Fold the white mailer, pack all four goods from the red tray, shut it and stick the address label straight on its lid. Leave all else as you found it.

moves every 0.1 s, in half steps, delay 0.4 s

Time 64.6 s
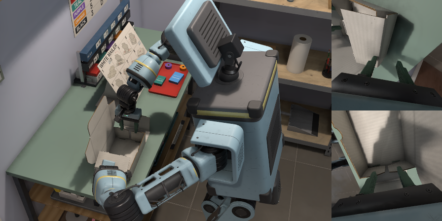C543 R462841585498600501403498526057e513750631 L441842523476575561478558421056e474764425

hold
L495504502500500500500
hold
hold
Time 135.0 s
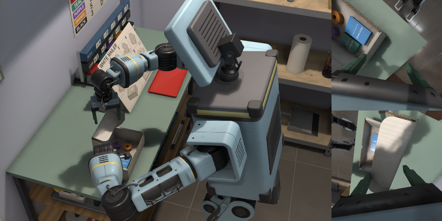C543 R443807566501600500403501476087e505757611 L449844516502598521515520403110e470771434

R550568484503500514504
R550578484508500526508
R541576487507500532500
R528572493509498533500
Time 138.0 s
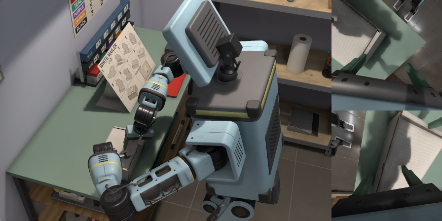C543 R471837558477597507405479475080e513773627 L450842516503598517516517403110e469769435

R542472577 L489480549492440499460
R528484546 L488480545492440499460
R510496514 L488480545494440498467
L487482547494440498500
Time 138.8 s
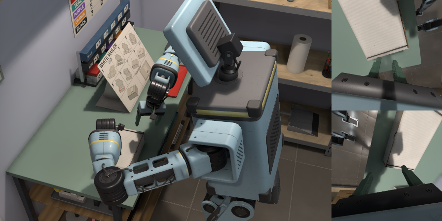C543 R483823576477597507405479475080e524766645 L447830531497600508576507435020e461766454

hold
hold
hold
R502502501
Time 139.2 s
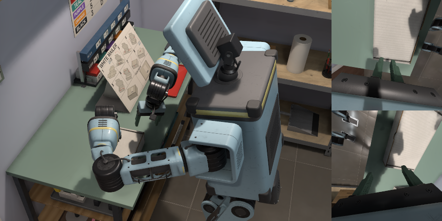C543 R483823576477597507405479475080e524766645 L445826540496600502595504468020e460766464

hold
L500504500
hold
hold
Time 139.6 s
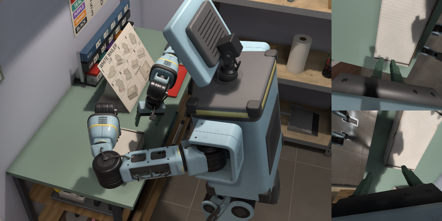C543 R483823576477597507405480475080e524766645 L444825541496600501596504473020e459765465

hold
B500499500
B499495501
B497489503
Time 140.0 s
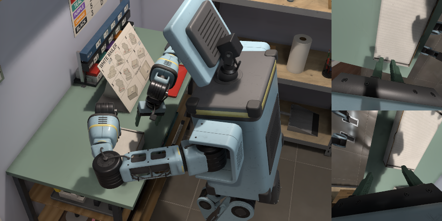C543 R483823576477597507405480475080e524766645 L444826541496600501596504473020e459766465

B495483504
B494478505
B493474507
B492470508
B491467508
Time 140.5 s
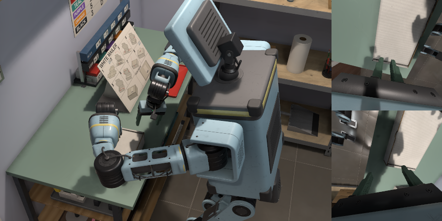C543 R485823579477597507405480474080e526766648 L446826544496600501596504473020e462766468

B490466508
B490465509
B490465509
B491466509
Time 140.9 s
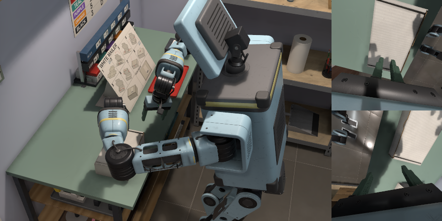C543 R491823587477597506406480473080e529766655 L453826551496600501597504475020e469766474

B491468508
B492470507
B493473506
B494478506
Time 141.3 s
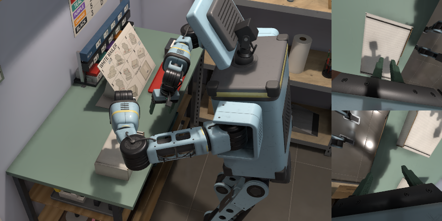C543 R499823598477597506407480470080e535766667 L462826561496600501597504478020e480766484

B495484505
B497489503
B499494501
hold
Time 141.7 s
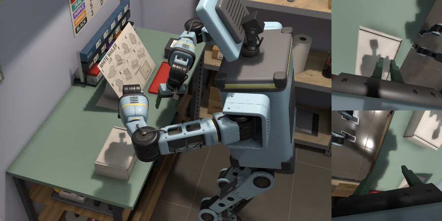C543 R506823608477597505408479468080e541766679 L470826570496600501598504480020e490766495

hold
hold
hold
hold
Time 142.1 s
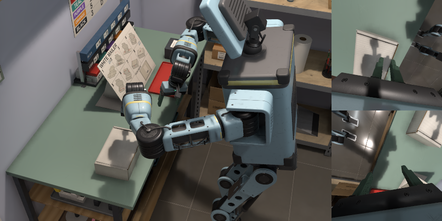C543 R507823610477597505408479467080e542766682 L471826572496600501598504481020e492766497

hold
hold
R499502508500502500460
R497510550501510496460
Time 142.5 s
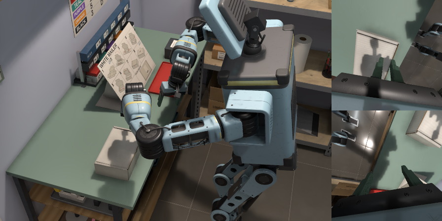C543 R507823610477597505408480467080e542766682 L471826572496600501598504481020e492766497

R493518595501518492460
R490522616500520494466
R489520617497520497500
R488518617495520502500
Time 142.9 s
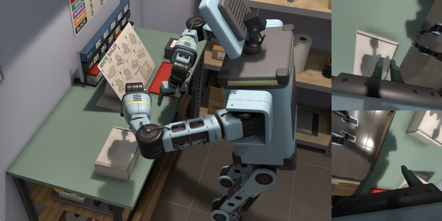C543 R507824614478597506406481470064e544766684 L471826571496600501598504481020e492766497

R485518613493520508500
R480516614490520516500
R476512615487516523500
R469508614487512531500
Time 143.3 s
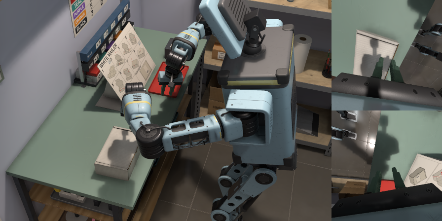C543 R504829640481598507403482486030e559766699 L471826572496600501598504481020e492766497

R462502610488508540500e591492535
R462496605489502547500e592490529
R467490598489496554500
R477484587488490555500
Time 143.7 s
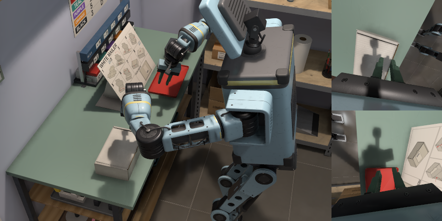C543 R499831665466594501406466500030e579766710 L471826572496600501598504481020e492766497

R489482572492484552500
R498486546495488537500
R503494520497492520500
R505498510498494512500
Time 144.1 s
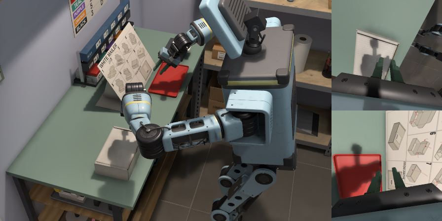C543 R492830684437578494422437503030e594765714 L471826572496600501598504481020e492765497

R505500508497496508500
R507500509497496508500
R507500511498496510500
R507500509497494508500
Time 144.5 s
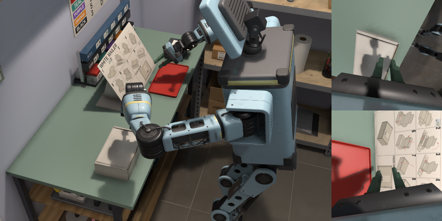C543 R492828693421560486439421500030e605764715 L471826572496600501598504481020e492766497

R505500508497494508500
R502498511498498510500e492482504
R504502508498498510500e488474504
R507498509497496509500
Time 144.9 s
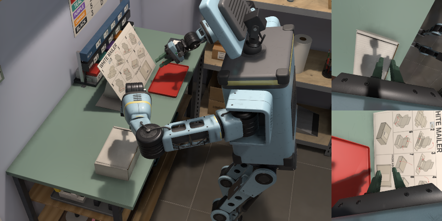C543 R494828696418555481445417499030e607762715 L471826572496600501598504481020e492766497

R525504526495492513500
R549512541493490521500e518496502
R565516549489488524500e538518501
R577522558490492522500e543528499
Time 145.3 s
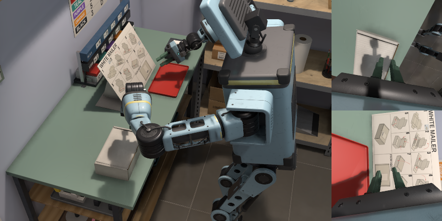C543 R494827698415548480451413499030e606758716 L471825572496600501598504481020e493765497

R581520570491498520500e537524497
R585524577493504514500e534520495
R582524580494510511500
R579520586497516508500
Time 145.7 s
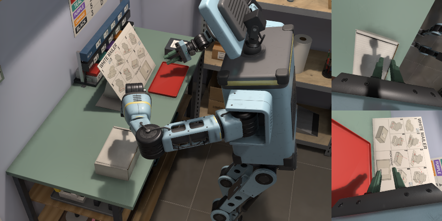C543 R507830709410532470466406502030e612758716 L471826572496600501598504481020e492766497

R576518589500518506500
R577514594502520505500
R575510593506524502500
R576506596508526501500
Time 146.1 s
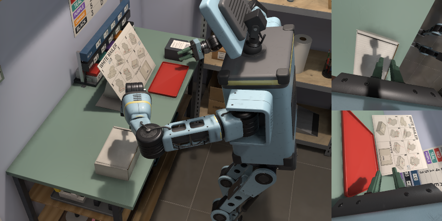C543 R526835727406522475475403508030e618762715 L471826572496600501598504481020e492765497

R572502590510524502500
R544502556506514500500
R512502519502506501500
hold
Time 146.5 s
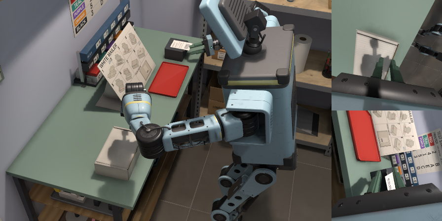C543 R543838747402520493479403508030e621763714 L471826572496600501598504481020e492765497

R499500497
R498500499 L496500494
R489504507 L474500472500502500500
R477506511 L450500444500504500500
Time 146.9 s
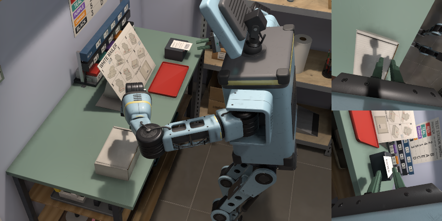C543 R548838754402520500480402507030e621764714 L471826572496600501598504481020e492765497

R473508511 L438500431501504498500
R473508511 L439500429501506498500
R475506510 L440500431
R478504509 L440500431498504499500
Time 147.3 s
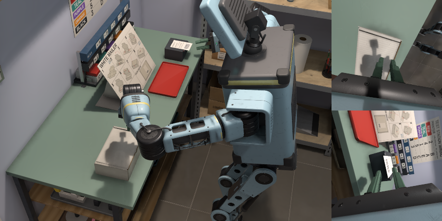C543 R546839756402520500480402507030e619765714 L466826565496600501598504479020e493765493

R476502508 L440498430498506499500
R478502509500500500470 L445500435
R486500503 L466500460500502500500
R496502501 L488500487
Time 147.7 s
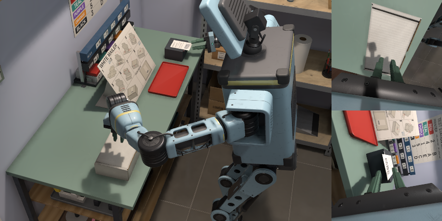C543 R540840758402520499480402507030e614768714 L452826550497600501597503476020e495764486

hold
R504506501
R506498500
R511486498
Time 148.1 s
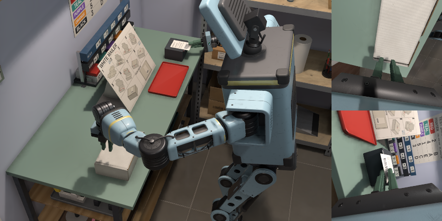C543 R537839759402519499481402507001e612770714 L444826541498600501596503473020e496763483

R521468495
R528454493 L503498499
R527450491
R523450489
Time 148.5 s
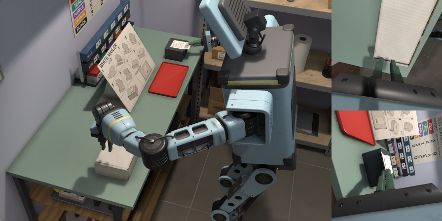C543 R537838759402519499481402507000e614768714 L444826541497600501596503473020e496763483

R522450491
R520454486502498501500
R494470453502496511500
R463488419503494520500
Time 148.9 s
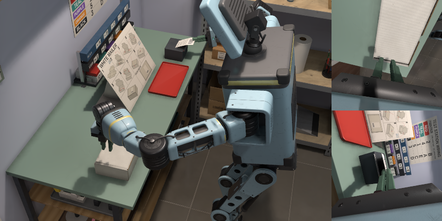C543 R543829757402520500480402507000e622761714 L444825541497600501596503473020e496763483

R450502403504492523500
R447504404505492521500
R447508404505492517500
R447510404505494515500
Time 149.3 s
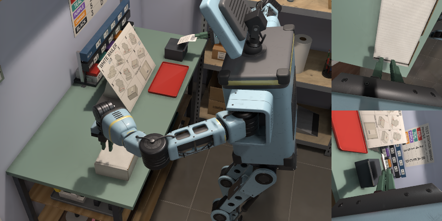C543 R542821747401512498488401505000e632755712 L444825541497600501596503473020e496763483

R447512404505494515500
R447512404506492513500
R449510405507492511500e449524505
R449510405505492510500
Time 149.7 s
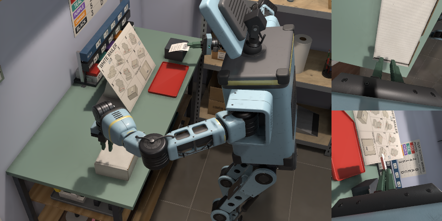C543 R531823726400499493501400500000e626758714 L444826541497600501596503473020e496763483

R447508404505492510500
R450508403505492508500
R450506403508492507500
R450506403508492507500e439530491
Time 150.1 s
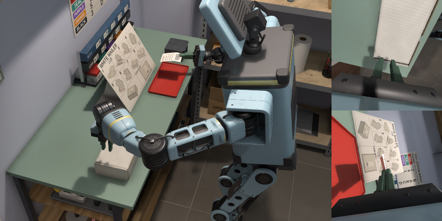C543 R520825707401492488509400496000e618763715 L444826541497600501596503473020e496763483

R450502403505494508500e436532488
R450500403506494506500e440532483
R452500404506494506500e442532479
R452496404508494507500e439532476
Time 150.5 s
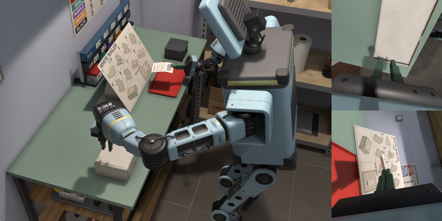C543 R508826683403486481516402491000e602772713 L444825541497600501596503473020e496764483

R452498402507494505500e439534474
R452492402507496505500e441532470
R454492403507498505500e440530466
R454490403505498504500e440530461
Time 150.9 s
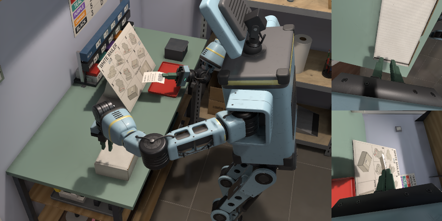C543 R497826662405481475522403487000e589779709 L444826541497600501596503473020e496763483

R454492403506498502500e441528457
R454488405e440526453
R456488405503502499500e442526447
R456488403503504497500e445526442
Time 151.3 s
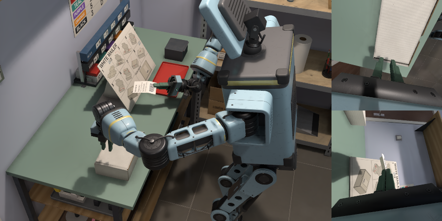C543 R486824640406479472526405483000e575786701 L444826541497600501596503473020e496764483

R456488403500506494500e444524437
R458490404497508490500e446524432
R460492405496510488500e448522426
R461490403493510483500e448516422
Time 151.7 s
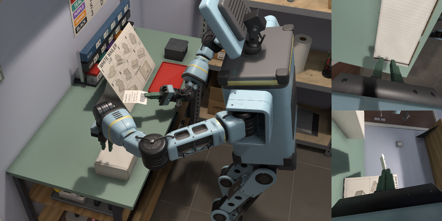C543 R477822622406480472526405481000e566790693 L444826541497600501596503473020e496764483

R466496400488512474500e436496413
R470500400484514469500e426474403
R478506401480516461500e430460398
R490516405476516453500e441456398
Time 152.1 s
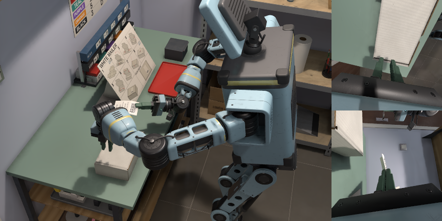C543 R468820600403486479518403482000e554796678 L444825541497600501596503473020e496763483

R504522412474516448500e452452408
R512524426475514451500e462454423
R510516455486508469500e480470456
Re494488487
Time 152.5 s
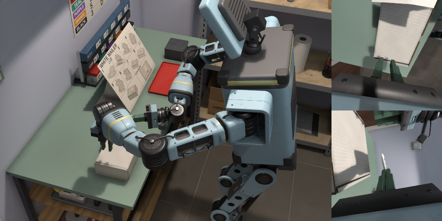C543 R462821576401514491486401497000e536789652 L444825541497600501596503473020e496763483

R500500500499500497500
hold
R500504500 L501502503
R506520496e498498493 L502504511
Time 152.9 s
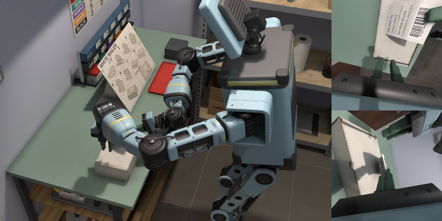C543 R464824565407535494464407510000e531783641 L444826541497600501596503473020e496764483

R511538493e498498482 L507506522
R512546491e502510482 L509508527
R511546493 L508508524
R508542495 L505506515
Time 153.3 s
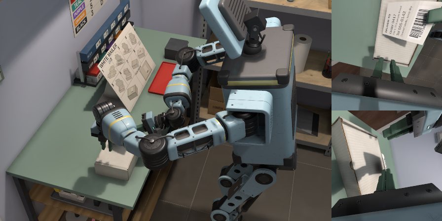C543 R465826565407536494464407510000e531783640 L444826542497600501596503474020e496764484

R503528499500498500500
R500516500
hold
R500500500
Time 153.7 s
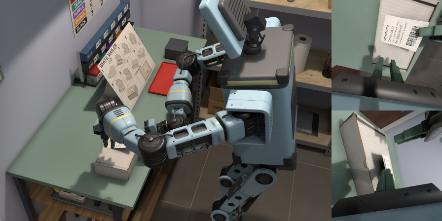C543 R467835563407535494464407510000e532786637 L446828547497600500596503473020e495765487

hold
hold
hold
R503498499
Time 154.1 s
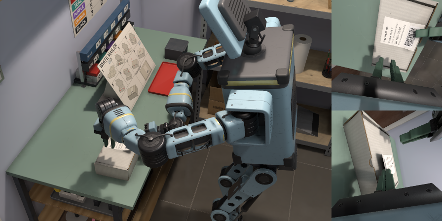C543 R467837563407536493464407510000e532787637 L446827547497600501596503473020e495765487

R503496499 L500498500
R503498499
L500498500
hold
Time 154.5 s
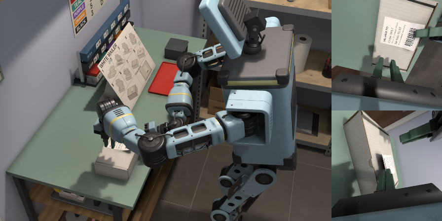C543 R467837563407536493464407510000e532787637 L446827547497600501596503473020e495765487

hold
R498500499 L507506528
R496502501 L516512557
L520516569
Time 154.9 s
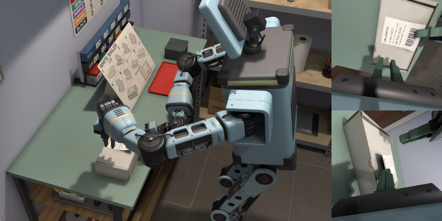C543 R467837563407536493464407510000e532787637 L446827547497600501596503473020e495765487

L517520564
L514536550
L510550536
L504546518
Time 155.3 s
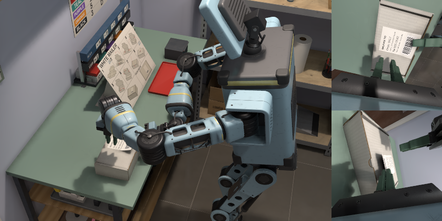C543 R467837563407536493464407510000e532787637 L449829557497600501596503473020e493766493

L502532507
L500524500
L500520500
hold
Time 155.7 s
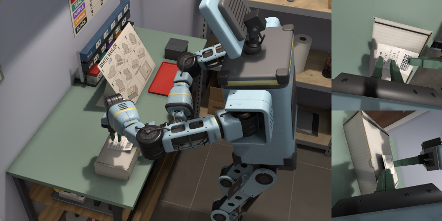C543 R466837563407536493464407510000e532787637 L451838565498600500596502473020e493771501

R500498500500502500510
R500494500
R504490499
R529494491
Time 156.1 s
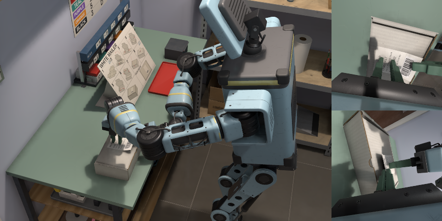C543 R466837563407536493464407510000e532787637 L451841565498600501596503474020e493772501

R550496486
R559498483
R554498486500500500490
R533516491
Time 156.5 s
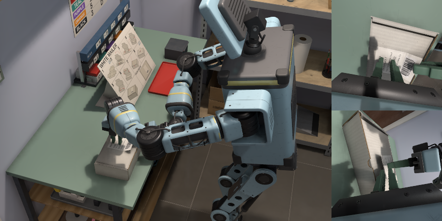C543 R469836563407536494464407510010e532787637 L451841565498600501596502473020e493772501

R508536496
R490538503
R481528506
R486516503
